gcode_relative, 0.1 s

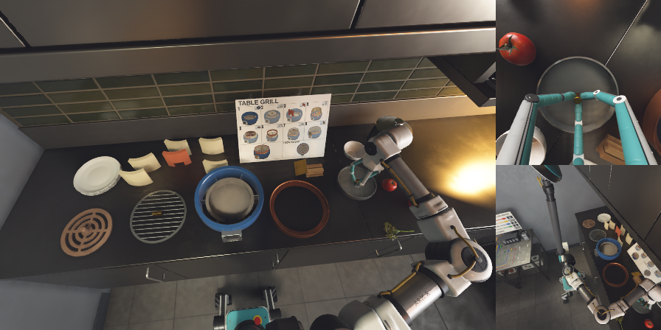R 576 -544 931, 0 0 -100, 0 100 0, 10, tips 0 -13 198, 9 6 198, -9 6 197. Base. Head -6 56. Camera 168 -19 1756, 55 -5 -83, -10 -99 -1

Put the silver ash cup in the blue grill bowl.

G91 G1 X-1.9 Y12.6 Z16.6 A0.0 B0.0 C0.0 S30.7
M100 (thumb) 0.0 3.0 -2.0
M100 (index) -4.0 -2.1 -3.0
M100 (middle) 3.0 -2.0 -3.0
